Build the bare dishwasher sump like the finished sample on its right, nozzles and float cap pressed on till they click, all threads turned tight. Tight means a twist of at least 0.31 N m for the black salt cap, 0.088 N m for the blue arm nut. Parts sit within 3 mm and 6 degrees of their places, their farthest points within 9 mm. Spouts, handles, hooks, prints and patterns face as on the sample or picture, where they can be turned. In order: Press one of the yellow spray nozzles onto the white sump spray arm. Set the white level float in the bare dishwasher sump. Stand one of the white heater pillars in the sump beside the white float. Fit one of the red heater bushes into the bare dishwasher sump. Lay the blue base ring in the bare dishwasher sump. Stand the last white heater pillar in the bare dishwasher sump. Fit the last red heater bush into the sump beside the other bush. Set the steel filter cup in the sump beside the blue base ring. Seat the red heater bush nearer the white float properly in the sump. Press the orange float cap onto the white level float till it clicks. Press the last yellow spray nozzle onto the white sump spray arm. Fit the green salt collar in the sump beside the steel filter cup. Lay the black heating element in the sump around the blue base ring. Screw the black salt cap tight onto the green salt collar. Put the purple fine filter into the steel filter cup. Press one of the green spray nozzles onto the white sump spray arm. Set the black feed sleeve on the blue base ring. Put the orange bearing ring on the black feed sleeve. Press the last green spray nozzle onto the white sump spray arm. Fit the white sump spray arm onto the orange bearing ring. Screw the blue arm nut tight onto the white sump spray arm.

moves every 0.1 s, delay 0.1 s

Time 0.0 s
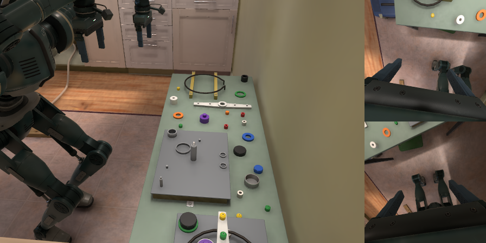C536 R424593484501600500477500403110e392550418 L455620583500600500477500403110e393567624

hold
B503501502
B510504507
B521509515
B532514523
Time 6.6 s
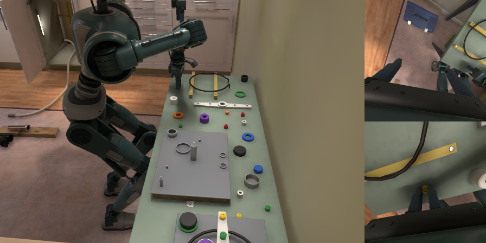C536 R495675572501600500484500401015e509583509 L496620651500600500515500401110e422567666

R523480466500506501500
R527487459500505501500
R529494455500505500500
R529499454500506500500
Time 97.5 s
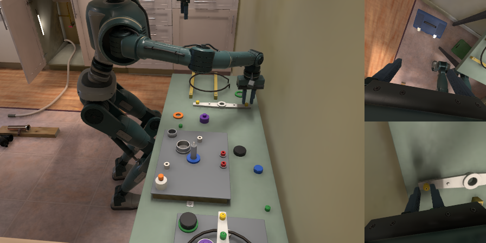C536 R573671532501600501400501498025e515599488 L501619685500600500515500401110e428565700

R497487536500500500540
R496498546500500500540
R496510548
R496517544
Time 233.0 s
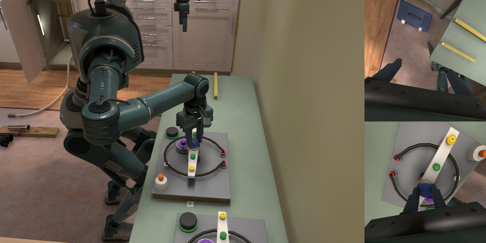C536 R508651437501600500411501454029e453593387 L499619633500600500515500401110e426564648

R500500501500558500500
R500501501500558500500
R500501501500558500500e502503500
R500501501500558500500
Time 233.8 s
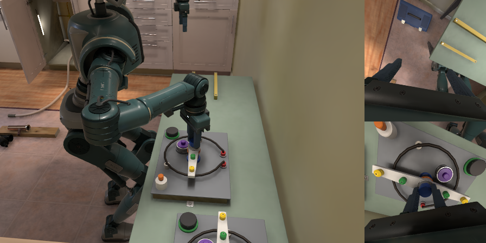C536 R508651437501600499462501593029e453593387 L499619633500600500514500401110e426565648

R501500500500558500500
R501501500500559500500
R501501500500558500500
R501501500500558500500
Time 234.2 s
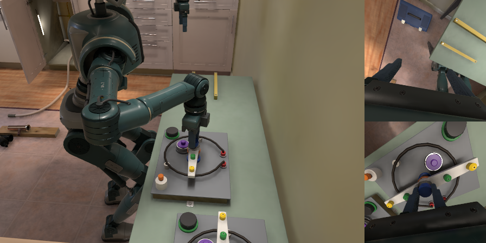C536 R508651437501600500544500590029e453593387 L499619633500600500515500401110e426565648

R500501500500558500500
R500501500499558500500
R500501500499558500500
R500501500500558500500
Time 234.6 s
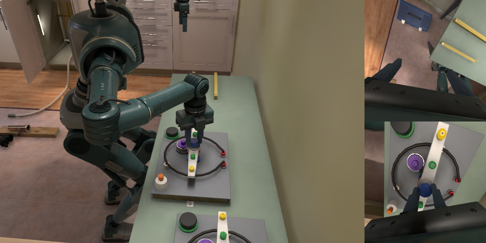C536 R508651437501600499596499529029e453593387 L499619633500600500515500401110e426565648

R500501500500558500500
R500500500500555500500
R500500500500535500500
R500500500500514500500
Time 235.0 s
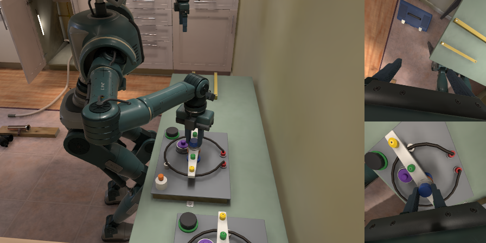C536 R508651437501600500588499453029e453593387 L500619633500600500515500401110e426565648

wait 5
R499501500
hold
hold
R499500501500500500510
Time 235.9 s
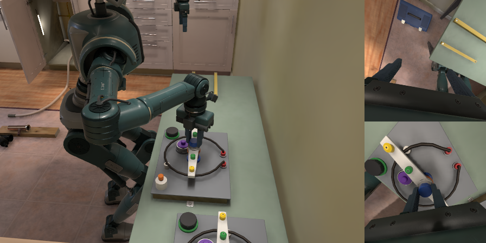C536 R508651437501600500586499448029e453593387 L500619633500600500515500401110e426565648

hold
R500500500
hold
R501500500500488500500
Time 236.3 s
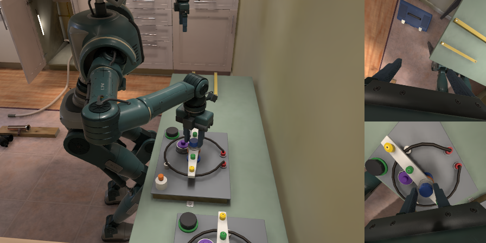C536 R508651437501600500586499448039e453593387 L499619633500600500514500401110e426565648

R500500500500466500500
R500500500500449500500
R500500500500442500500
R500500500500441500500
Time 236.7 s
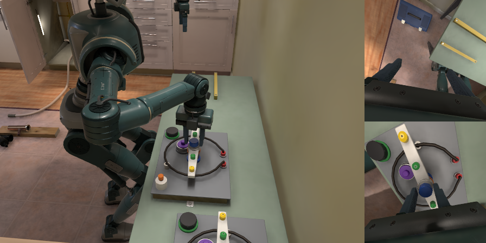C536 R508651437501600500599499487039e453593387 L500619633500600500515500401110e426565648

R500500500500442500500
R500500500500442500500
R500500500500442500500
R500500500500442500500
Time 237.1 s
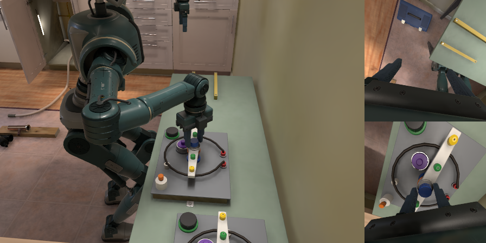C536 R508651437501600500576500565039e453593387 L500619633500600500515500401110e426565648

R500500500500442500500
R500500500500442500500
R500500500500442500500
R500500500500442500500
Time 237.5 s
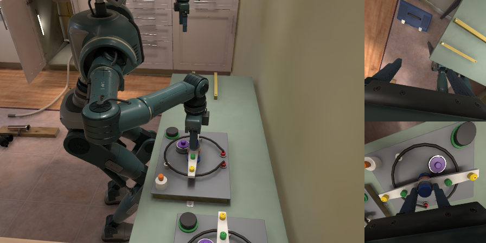C536 R508651437501600499503501600039e453593387 L500619633500600500515500401110e426565648

R500500500500442500500
R500500500500442500500
R500500500500442500500
R500500500500442501500
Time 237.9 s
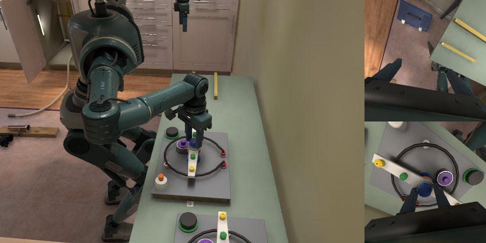C536 R508651437501600499428501570039e453593387 L500619633500600500515500401110e426565648

R500500500500442501500
R500500500500442500500
R500500500501442500500
R500500500500442500500
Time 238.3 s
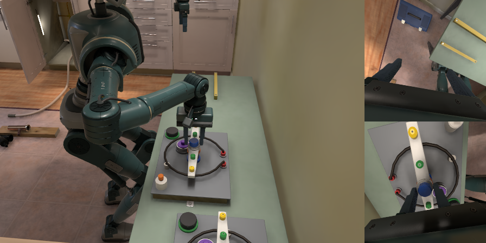C536 R508651437501600499400501494039e453592387 L500619633500600500515500401110e426565648

R500500500500442500500
R500500500500442500500
R500500500500442501500
R500500499500442501500
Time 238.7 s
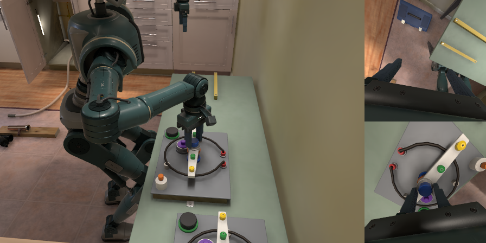C536 R508651437501600500437501422039e453592387 L500619633500600500515500401110e426565648

R500500500500442500500
R500500500500442500500
R500500500500442500500
R500500500500454500500e501503499
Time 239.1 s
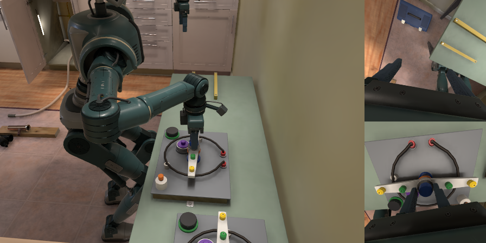C536 R508651437501600499515499401039e453592387 L499619633500600500515500401110e426565648

R500500500500476500500
hold
hold
R500500500500500500485
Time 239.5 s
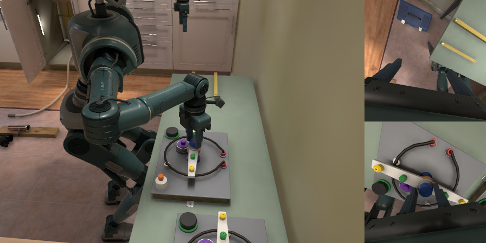C536 R508651437501600499554499416039e453593387 L500619633500600500514500401110e426565648

hold
hold
hold
hold
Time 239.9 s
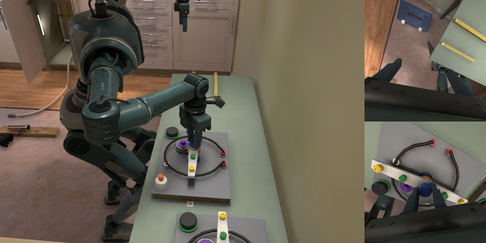C536 R508651437501600499554499416029e453593387 L500619633500600500514500401110e426565648

R499500501500500500494
R499500501500513500500
R499500501500535500500
R499500501500551500500
R499500501500557500500
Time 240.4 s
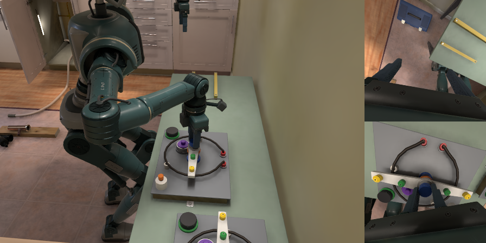C536 R508651437501600499526499403029e453593387 L500619633500600500515500401110e426565648

R499500501500559500500
R499500501500559500500
R499500501500559500500
R499500501500559500500
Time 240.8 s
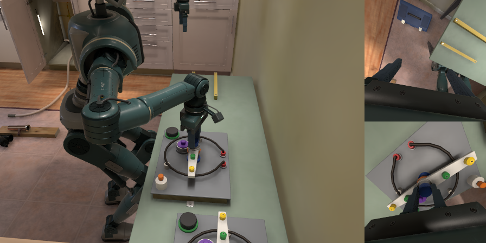C536 R508651437501600499447500415029e453593387 L500619633500600500515500401110e426565648

R499500501500559500500
R499500501500559500500
R500500501500559500500
R500500501500559500500
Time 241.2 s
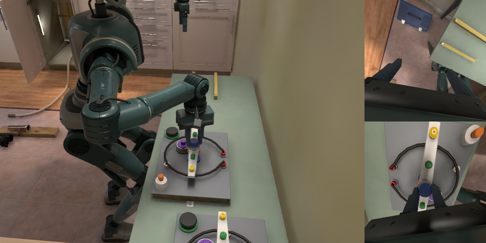C536 R508651437501600499401501483029e453592387 L500619633500600500515500401110e426565648

R500500501500559500500
R500500501500559500500
R500500501500559500500
R500500501500559500500
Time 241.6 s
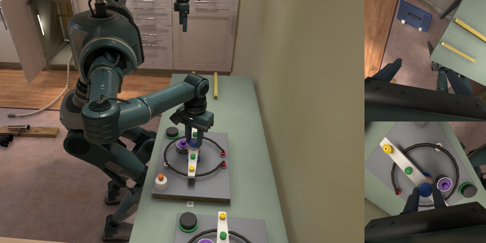C536 R508651437501600500421501561029e453592387 L500619633500600500514500401110e426565648

R500500501500559500500
R500500501499559500500
R500500501499558500500
R500500501500558500500
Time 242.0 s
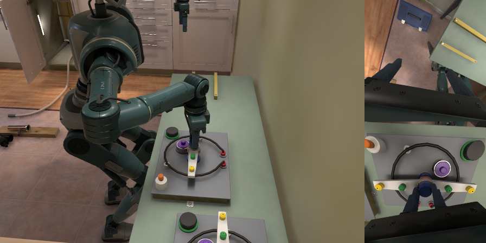C536 R508651437501600500492501600029e453592387 L500619633500600500515500401110e426565648

R500500501500559499500
R500500501499559500500e500504500 Le500500501
R500500501500559500500
R500500501500560500500
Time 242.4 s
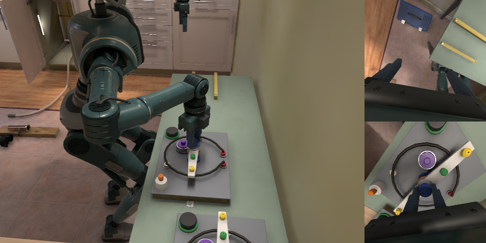C536 R508651437501600500568500573029e453592387 L500619633500600500515500401110e426565648

R500500501500559500500
R500500501500558500500
R500500501500558500500
R500500501500559500500
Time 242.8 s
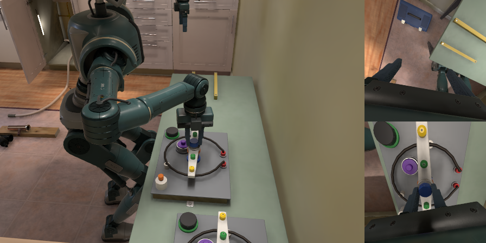C536 R508651437501600499600499498029e453593387 L500619633500600500514500401110e426565648

R500500501500546500500
R500500501500524500500
hold
hold
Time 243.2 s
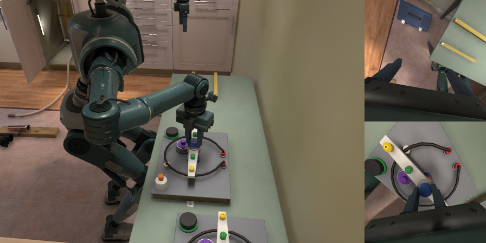C536 R508651437501600499586499448029e453593387 L500619633500600500514500401110e426565648

R500500501500500500510
hold
hold
hold
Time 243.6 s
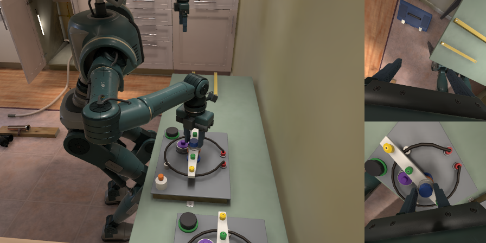C536 R508651437501600499585499448039e453593387 L499619633500600500515500401110e426565648

R500500500500496500500
R500500500500477500500
R500500500500456500500
R500500499500444500500
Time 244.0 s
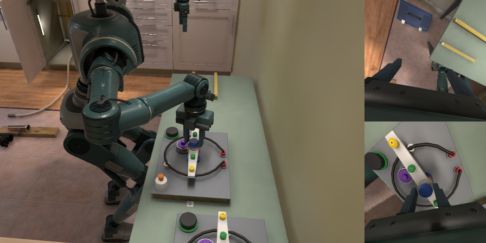C536 R508651437501600499595499467039e453593387 L500619633500600500515500401110e426565648

R500500500500442500500
R500500500500442500500
R500500500500442500500
R500500500500442500500
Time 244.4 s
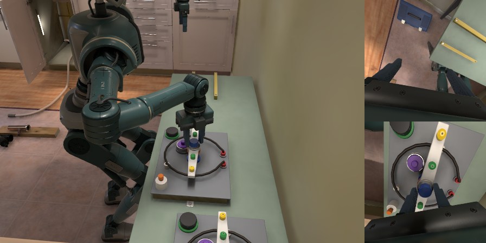C536 R508651437501600499588499548039e453593387 L500619633500600500514500401110e426565648

R500500500500442500500
R500500500500442500500
R500500500500442500500
R500500500500441500500
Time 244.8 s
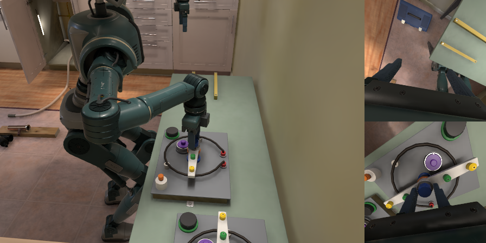C536 R508651437501600500524500597039e453592387 L500619633500600500514500401110e426565648

R500500500500441500500
R500500500500442500500
R500500500500442500500
R500500500500442500500
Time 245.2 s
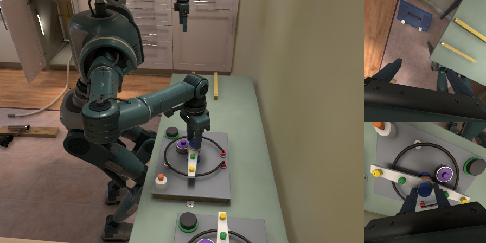C536 R508651437501600500444501583039e453592387 L500619633500600500515500401110e426565648

R500500500500442500500
R500500500500442500500e501503499
R500500500500442500500
R500500500500442500500
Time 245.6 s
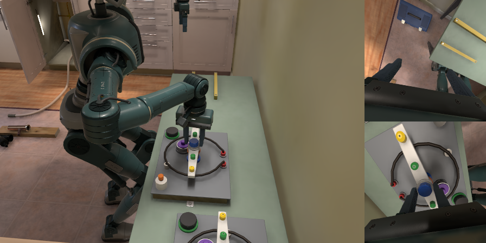C536 R508651437501600500401501515039e453592387 L499619633500600500515500401110e426565648

R499500499500442500500
R500500500500442500500
R500500500500441500500
R500500500499441500500
